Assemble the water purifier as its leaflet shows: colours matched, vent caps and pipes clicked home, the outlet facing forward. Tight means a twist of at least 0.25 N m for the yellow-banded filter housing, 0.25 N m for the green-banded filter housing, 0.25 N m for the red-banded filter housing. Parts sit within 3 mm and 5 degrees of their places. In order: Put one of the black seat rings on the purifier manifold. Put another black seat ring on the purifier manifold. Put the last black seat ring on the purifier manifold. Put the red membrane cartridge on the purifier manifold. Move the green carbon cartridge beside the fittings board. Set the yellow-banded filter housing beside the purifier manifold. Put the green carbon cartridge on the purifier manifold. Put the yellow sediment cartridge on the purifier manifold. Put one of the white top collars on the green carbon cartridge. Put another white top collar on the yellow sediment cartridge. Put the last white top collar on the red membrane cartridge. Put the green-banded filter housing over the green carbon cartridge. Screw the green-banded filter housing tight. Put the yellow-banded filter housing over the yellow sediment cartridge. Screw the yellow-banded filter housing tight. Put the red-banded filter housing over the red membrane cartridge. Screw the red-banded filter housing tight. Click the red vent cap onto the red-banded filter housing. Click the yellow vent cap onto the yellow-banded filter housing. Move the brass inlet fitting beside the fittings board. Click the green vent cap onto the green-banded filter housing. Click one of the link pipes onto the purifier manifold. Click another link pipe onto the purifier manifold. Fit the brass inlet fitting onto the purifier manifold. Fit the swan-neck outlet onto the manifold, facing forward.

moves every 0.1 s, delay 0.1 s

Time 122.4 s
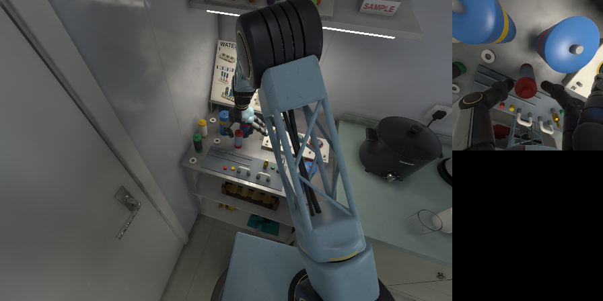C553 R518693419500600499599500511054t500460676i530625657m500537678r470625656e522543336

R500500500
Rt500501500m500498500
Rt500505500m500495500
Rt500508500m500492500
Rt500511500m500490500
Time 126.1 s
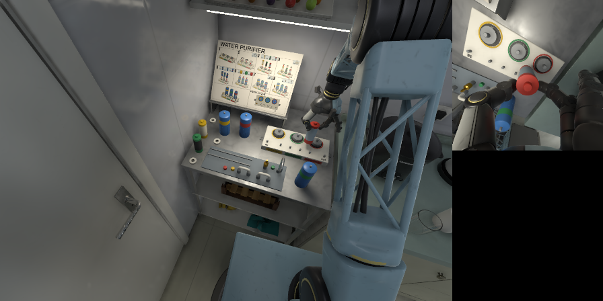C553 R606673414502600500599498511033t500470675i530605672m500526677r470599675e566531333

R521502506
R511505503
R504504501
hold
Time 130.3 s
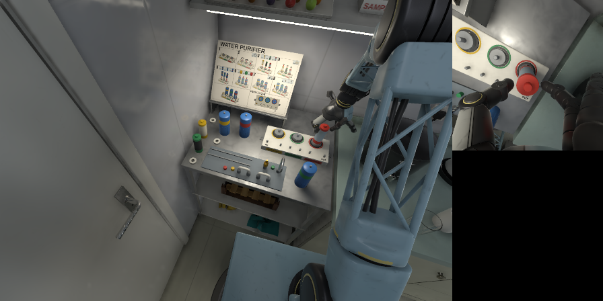C553 R618679416502599514599496511054t500460675i530621661m500538678r470622659e575532332

R501475499i500503497
R500471499r500501499
R496472500500501501500
R489477500499503502500i500503497
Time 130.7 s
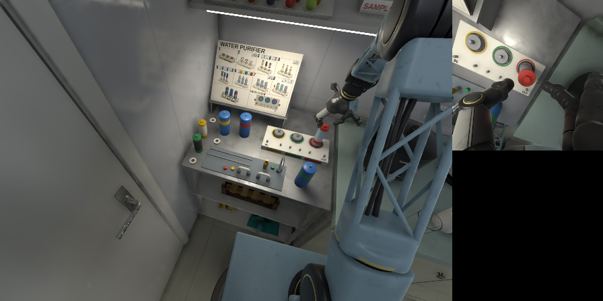C553 R617668415502599514599496511054t500460675i530619662m500538678r470624657e573528327

R475485501498507503500i500503497
R461491500498510504500i500503497
R452497500497512504500i500503497
R449501500497513505500i500504496
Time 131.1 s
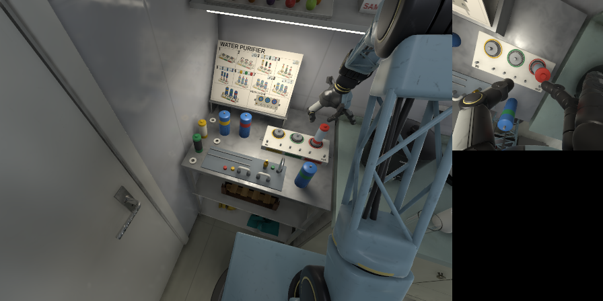C553 R605662415499599512600501499054t500460675i530616664m500538678r470624657e567524323

R449505500497513505500i500505496
R450505499497513505500i500506495
R449505499497513505500
R448506500496513505500i500505496
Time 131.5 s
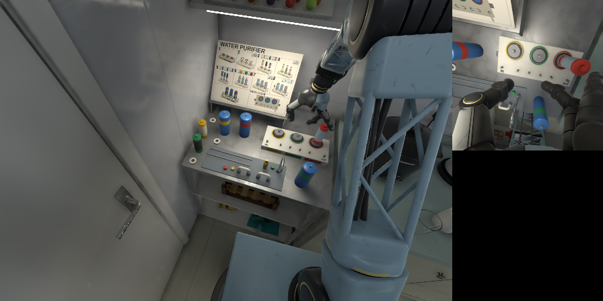C553 R582664415494599508597508478054t500460675i530618663m500538678r470624657e557524323

R449507500496513505500i500505496
R449507499496513505500i500505496
R449506499496513505500i500504496
R449505500496513504500
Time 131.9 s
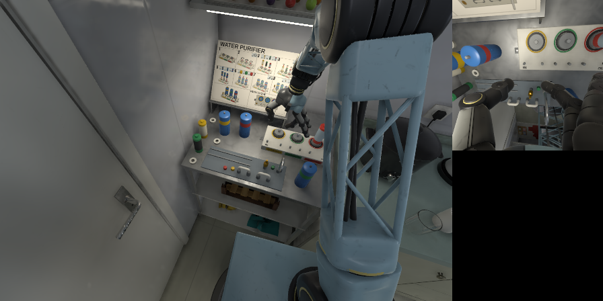C553 R559667414488599504590513458054t500460675i530623659m500538678r470624657e548525324

R449506500496513504500i500503497
R450506499496513505500i500503497
R450506499496513505500
R450506500495513504500
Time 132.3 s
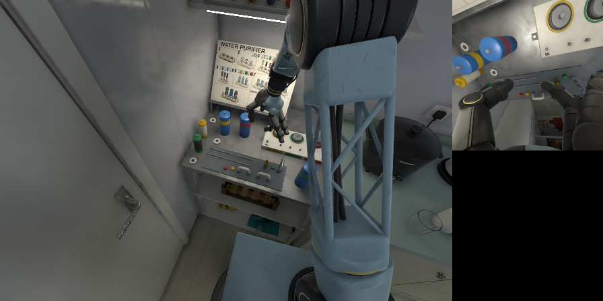C553 R537669414482598501578515440054t500460675i530621660m500538678r470624657e539527325

R449506500495513504500
R449507500495512504500i500503497
R450506499495512504500
R449506499495513503500
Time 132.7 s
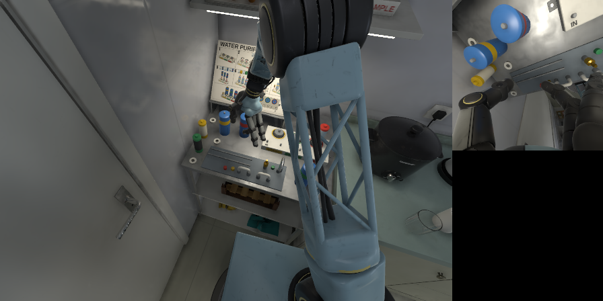C553 R514672414477597497564513425054t500460675i530620661m500538678r470624657e529531326

R449506500495513503500i500503497
R449506500494512504500
R450507499494512504500i500503497
R450508499494513503500i500506494
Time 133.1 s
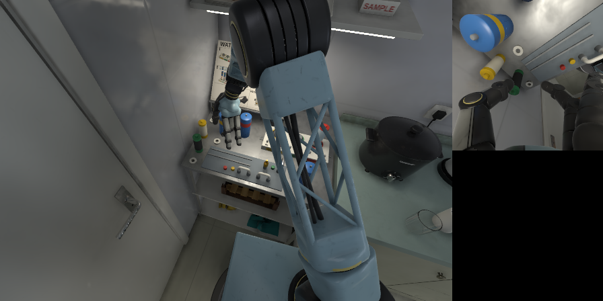C553 R491675413472596493547508412054t500460675i530618663m500538678r470624657e519536328

R452509499494512503500
R457509500495510503500
R469510500497508502500
R481508500498505501500
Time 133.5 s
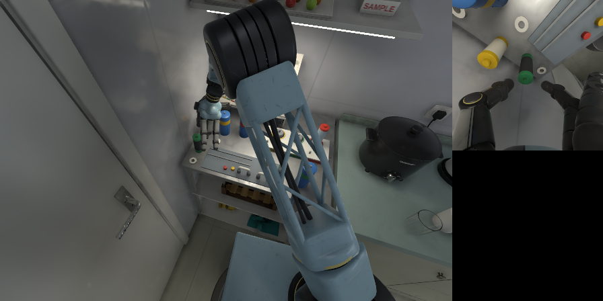C553 R471679413467594490532501405054t500460675i530619662m500538678r470624657e510542329

R491505499499502501500
hold
hold
hold
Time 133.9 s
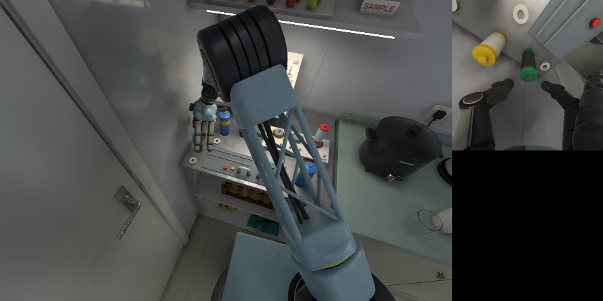C553 R468681413466594490528500404054t500460675i530619662m500538678r470624657e508544330

R499508498
R497516495
R498522496
R499523498
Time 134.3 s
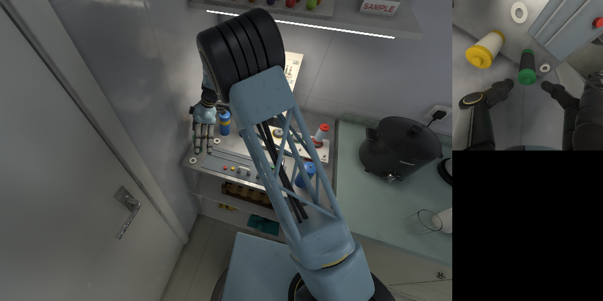C553 R467685411466594490529500404054t500460675i530619662m500538678r470624657e507545331

R500519499
R500512500
R501506500
hold
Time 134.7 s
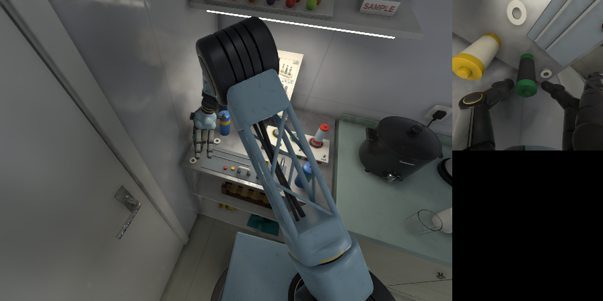C553 R467693411466594490529500404054t500460675i530619662m500538678r470624657e506549334

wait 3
Rt500501500m500499500
Rt500505500m500495500
Rt500508500m500492500
Rt500511500m500490500
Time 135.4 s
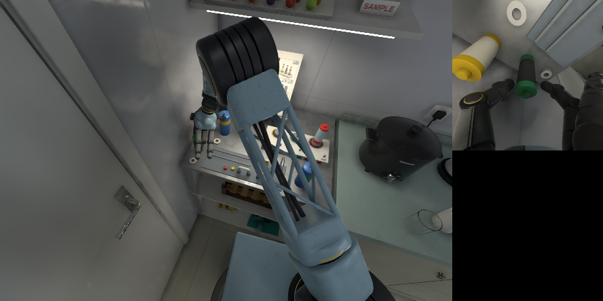C553 R467693411466594490529500404050t500462676i530619662m500535678r470624657e506550334

Rt500502500i500505495m500497500r500500501
Rt500506498i500503497m500490497r500496504
Rt500511496i500499500m500480493r500493506
Rt500517495i500496503m500475491r500493506
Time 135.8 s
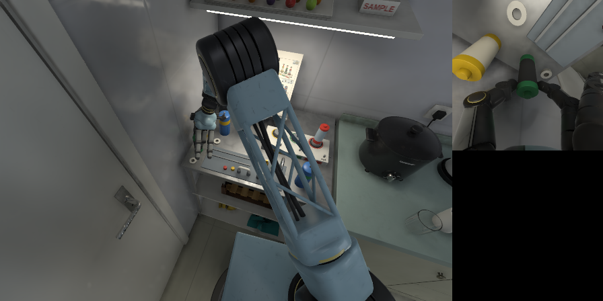C553 R467693411466594490529500404037t500468675i530618663m500528677r470623658e506550334

R500498500i500495504r500492506
R500494500t500519495i500496503m500474491r500492506
R500491500r500492506
R501493499i500498501r500492505
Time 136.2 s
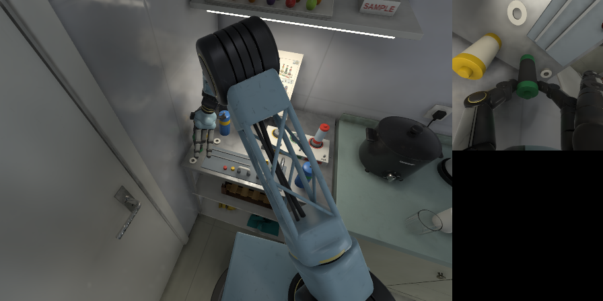C553 R467691411466594490528500404035t500470675i530610669m500528677r470613666e507549334

Rm500473490r500492505
Ri500498501r500492505
Ri500496502r500492505
R501498500i500495503r500493504
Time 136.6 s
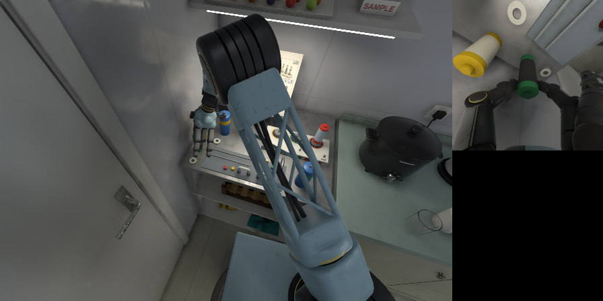C553 R467690411466594490528500404035t500470675i530608670m500528677r470604672e507548333

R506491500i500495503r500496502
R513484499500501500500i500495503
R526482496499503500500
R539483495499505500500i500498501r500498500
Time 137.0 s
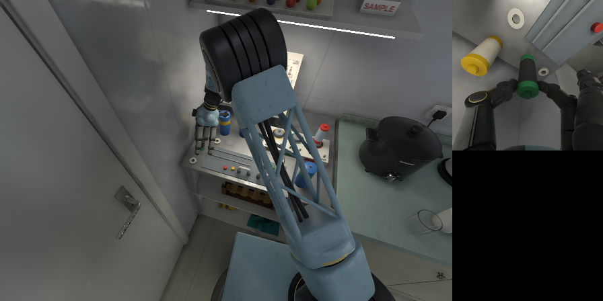C553 R471686411466594491527500404035t500470675i530602674m500528677r470599675e509546332

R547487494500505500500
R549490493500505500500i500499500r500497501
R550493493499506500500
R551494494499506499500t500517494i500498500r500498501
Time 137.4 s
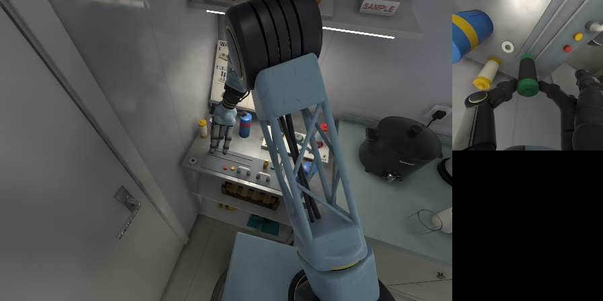C553 R491681408465594493519500402018t500476674i530600674m500517674r470596675e518538329

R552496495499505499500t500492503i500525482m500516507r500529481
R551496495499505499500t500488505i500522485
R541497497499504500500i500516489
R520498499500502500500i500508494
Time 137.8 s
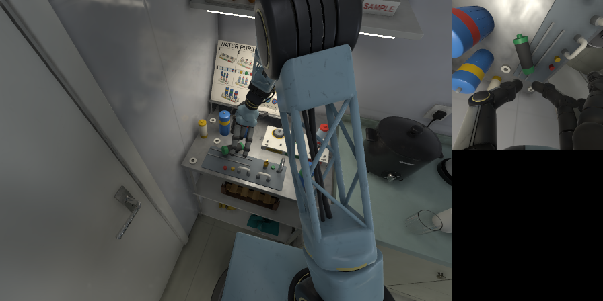C553 R513679406465594496511499401022t500476675i530618662m500521677r470620661e528533328

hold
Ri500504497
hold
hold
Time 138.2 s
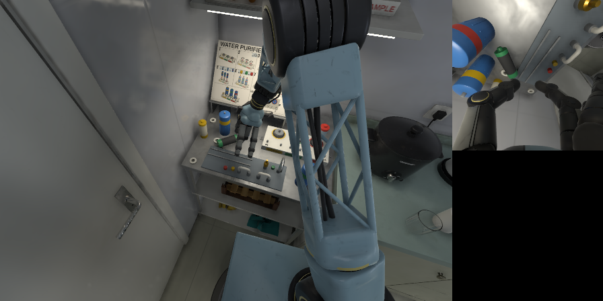C553 R516679406465594496510499400029t500473676i530624657m500525678r470624657e530532328

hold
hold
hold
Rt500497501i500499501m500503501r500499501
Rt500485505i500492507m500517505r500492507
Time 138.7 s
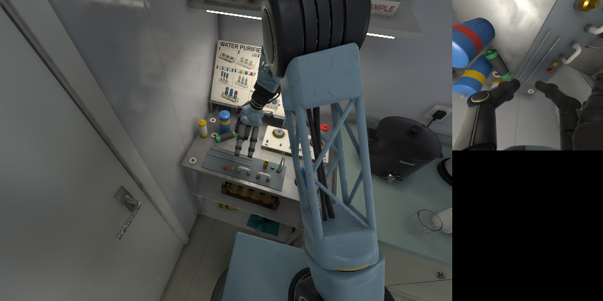C553 R516679406465594496510499401029t500473676i530624657m500525678r470624657e530532328

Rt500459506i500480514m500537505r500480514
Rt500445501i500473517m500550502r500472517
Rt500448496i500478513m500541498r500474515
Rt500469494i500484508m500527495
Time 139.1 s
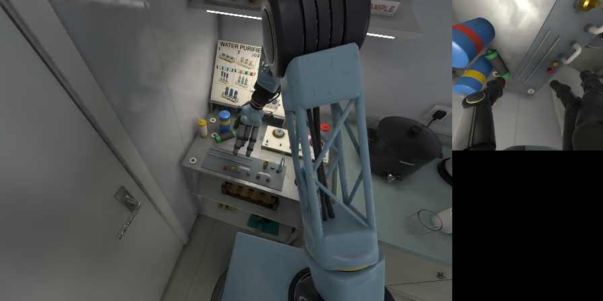C553 R516679406465594496510499401112t500432682i530603672m500567683r470602672e530532328

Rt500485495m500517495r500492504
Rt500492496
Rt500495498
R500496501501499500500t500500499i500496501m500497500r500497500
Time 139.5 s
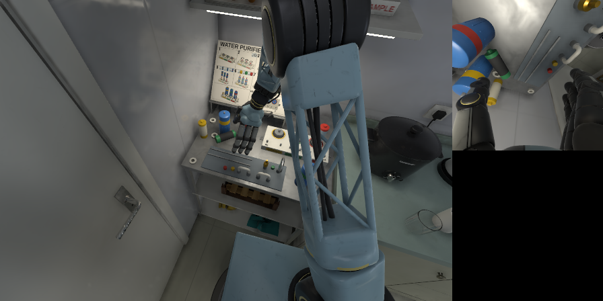C553 R516679406465594496510499401152t500409677i530591678m500589678r470591678e530532328

R499487504501497499500t500506500i500493500m500492500r500493500
R497482507502493498500t500510500i500490500m500489500r500491500
R494486512504489497500t500510499i500490499m500489499r500490499
R493491515505487497500t500509499i500490499m500490499r500490499
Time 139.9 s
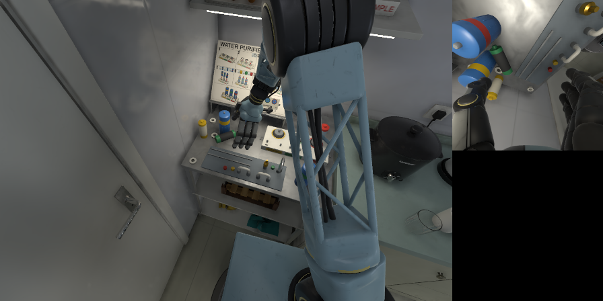C553 R515673409468595496518502402141t500416677i530582678m500579678r470582679e530530326

R493493516505486496500t500508500i500490500m500490500r500490500
R494494515505485496500t500507500i500489500m500490500r500490500
R493496516505485496500t500507500i500489500m500489500r500489500
R492498517505485496500t500507499i500488500m500489500r500488500
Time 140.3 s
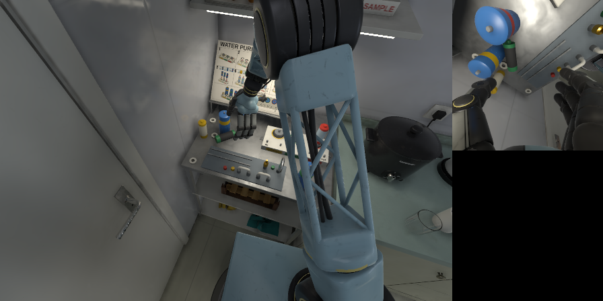C553 R512671416474596497539508408119t500425676i530569678m500567678r470569678e527532327

R492499517504484496500t500508499i500489500m500488500r500488500
R493499516504484496500t500508499i500489500m500488500r500489500
R494499517504485496500t500509500i500489500m500488500r500489500
R493498517504485495500t500510500i500488500m500495500r500489500
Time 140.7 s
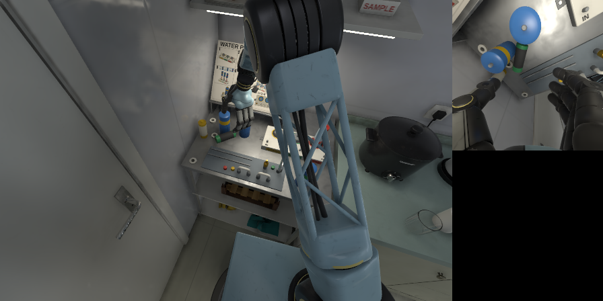C553 R509670423481598497561510421096t500434676i530556678m500553678r470555678e524535330

R493498517504484495500t500510500i500495500m500495500r500495500
R492499516503484496500t500511500i500495500m500496500r500495500
R493498516503485496500t500511500i500497500r500497500
R493499517503484496500t500504500i500499500m500500501r500499500
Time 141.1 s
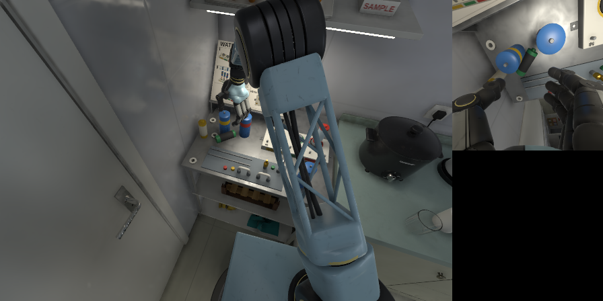C553 R506670430488599498578508439078t500445676i530547678m500546678r470547678e521540333

R492499517502484496500t500504500i500496500m500497500r500496500
R493500516502484495500t500501500i500499500m500499500r500499500
R493501516502484495500t500504500
R493502515502486496500t500506500i500497500m500497500r500497500
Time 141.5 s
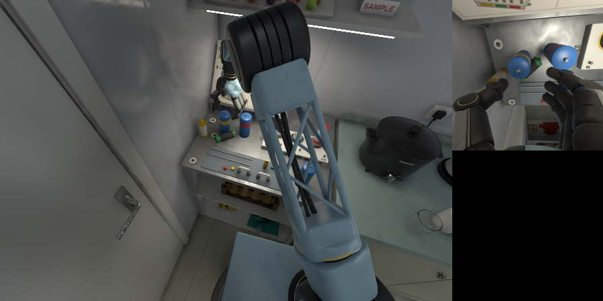C553 R503669438495600499592504460072t500449676i530545678m500545678r470545678e518545337

R495506513501488497500t500501500i500501500m500501500r500501500
R497507509501491498500t500501500i500499500m500500499r500499500
R498504504t500501500i500501500m500501500r500501500
Rt500501500i500501500m500501500
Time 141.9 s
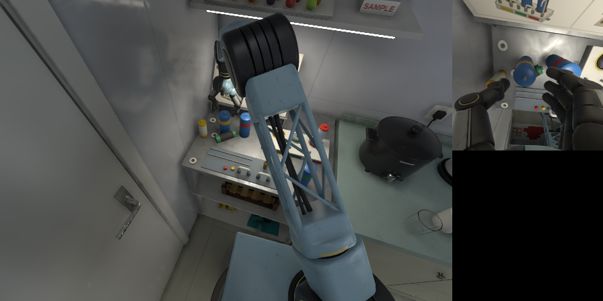C553 R501672443500600500597500476069t500452676i530544678m500544678r470544678e516550340

hold
hold
R499510500
R497520501500500499500
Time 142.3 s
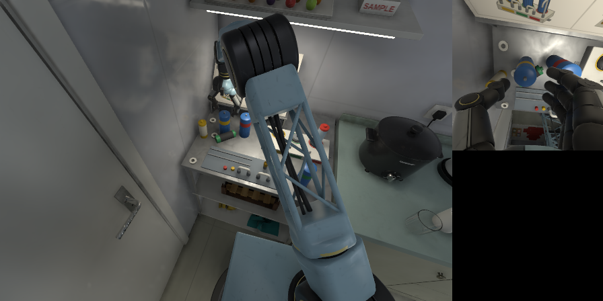C553 R500672443500600500597500475069t500452676i530545678m500545678r470544678e516550340

R498526501
R499526500
R501520499
R501514500
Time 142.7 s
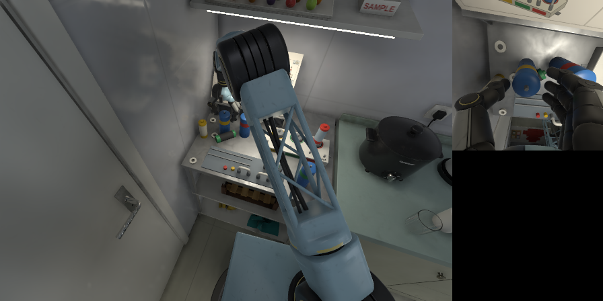C553 R500683443501600500597499475069t500452676i530545678m500545678r470544678e514556343

R500506500
hold
hold
R500500500
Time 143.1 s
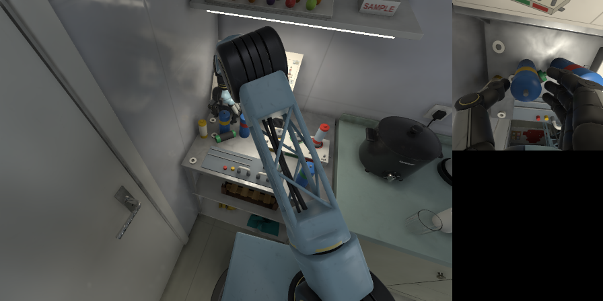C553 R500685443501600500597500475069t500452676i530545678m500545678r470544678e514557344

Rt500502500i500498500m500498500r500498500
Rt500505500i500495500m500495500r500495500
Rt500508500i500491500m500492500r500491500
Rt500511500i500489500m500489500r500489500
Rt500503500i500499500m500499500r500499500
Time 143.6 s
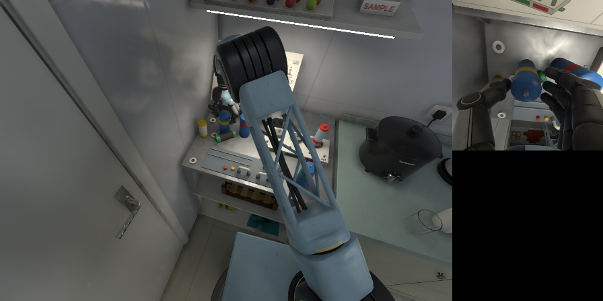C553 R500685443501600500597500475059t500457676i530539678m500539678r470539678e514557344

Rt500510498i500497499m500496499r500497499
Rt500521494i500492498m500490498r500492498
Rt500529490i500486496m500484496r500486496
Rt500525492i500489497m500482496r500489497
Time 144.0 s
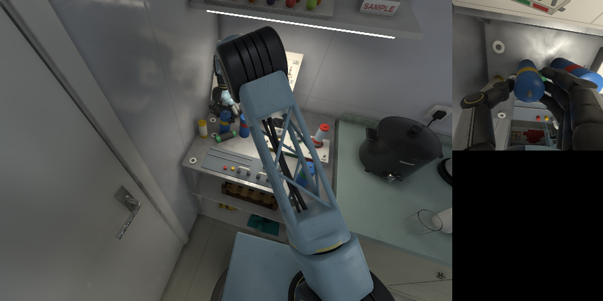C553 R500685443501600500597500475052t500465675i530532677m500540678r470531677e514557344

R500495500t500526491i500487497m500470493r500488497
R500491500t500523493i500489498m500470493r500490498
R501492500t500522493i500490498m500471493
Rt500521494i500493499m500473494r500493499
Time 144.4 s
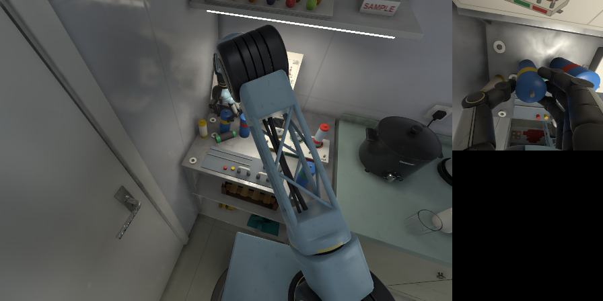C553 R500683443501600500597500475050t500467674i530527676m500541678r470526676e514556344

Rt500520494i500495499m500477495r500495499
Rt500518495i500496499r500496499
R500499499t500517496m500479496r500497499
R498493500t500515496i500497499r500498499
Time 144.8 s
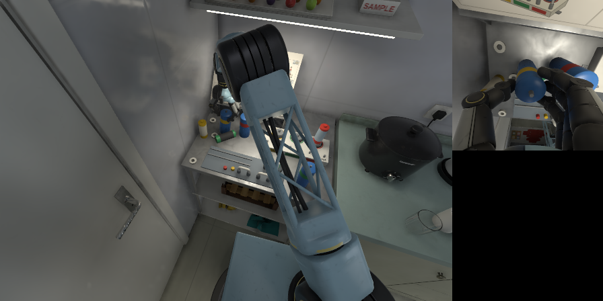C553 R500683443501600500597500475051t500466675i530527676m500540678r470526676e514556344

R495484500i500498500r500498500
R493474500t500514497r500499500
R492467499500499500500t500513497
R495460496500494499500m500480496
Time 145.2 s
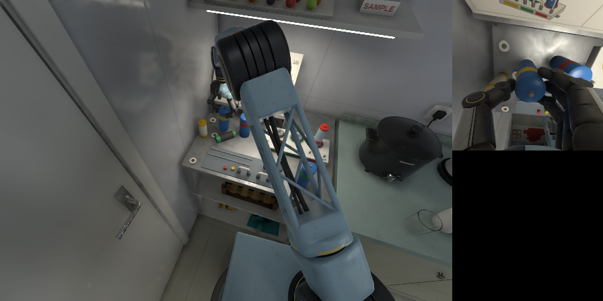C553 R497675443500600500597500475051t500466675i530527677m500540678r470527677e514554342

R499455490500488499500t500513497i500499500m500482497r500499500
R508462482499481500500t500512497m500483497
R520476475499474500500m500482497
R531492471499470500500t500511498m500482496r500500499
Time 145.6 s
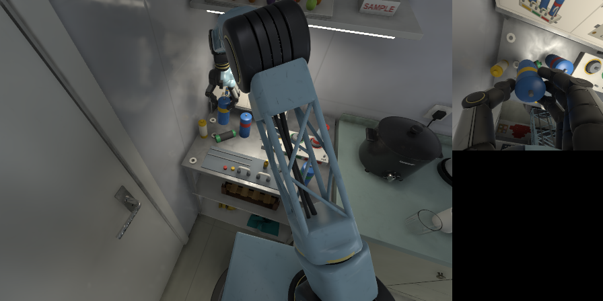C553 R499658437501600501600499498051t500466675i530527677m500540679r470527677e517543335

R536504468498468500500t500510498i500500499r500501500
R539512468498467500500
R540515469499468500500
R541514469499469501500
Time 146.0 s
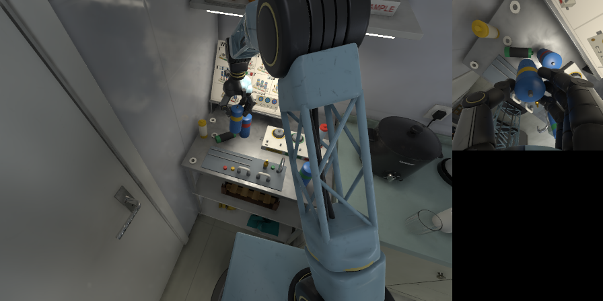C553 R515661424501600500589499546052t500465676i530527676m500540679r470528677e529532327

R542513469499469501500t500511497r500498499
R544512471499469500500
R545510472499469500500
R546508473500470501500t500512497i500499500m500482496r500499500
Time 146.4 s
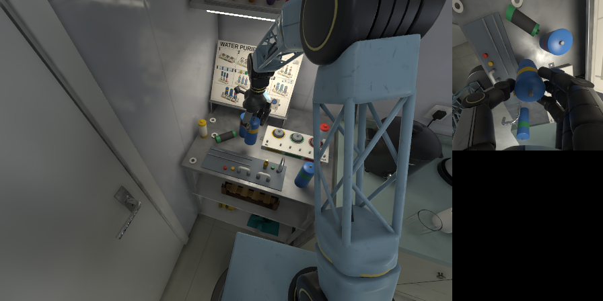C553 R534667411501600500558499582051t500465676i530527676m500540679r470527676e543525323

R547507474500471501500
R548504475500472501500
R548503476501473501500
R550503478501474500500
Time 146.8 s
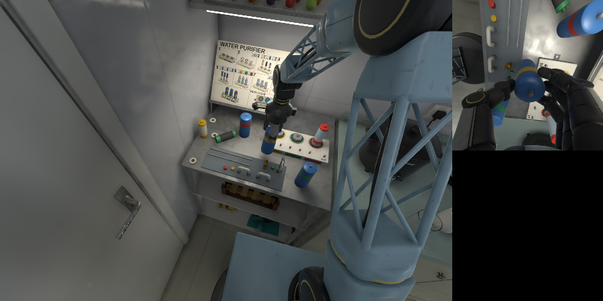C553 R555670400499600501517499598051t500465676i530527676m500540679r470527676e558520318

R550504478501475500500
R549505479501476501500
R550506479501476501500
R550508480501477500500
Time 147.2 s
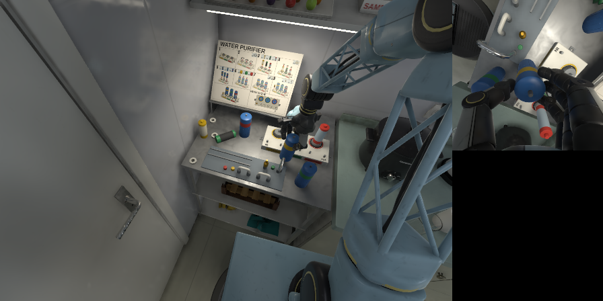C553 R576672391498600503479497598051t500465676i530527676m500540679r470527676e572517312

R549509481501478500500
R549510481501479500500
R550510482501480500500
R547510482501481500500
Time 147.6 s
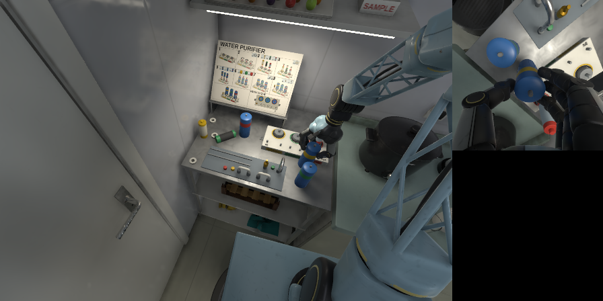C553 R598676382496600504448495585051t500465676i530527676m500540679r470527676e587517308

R541509484501483500500
R530508489501488500500
R517509494501493500500
R507507497
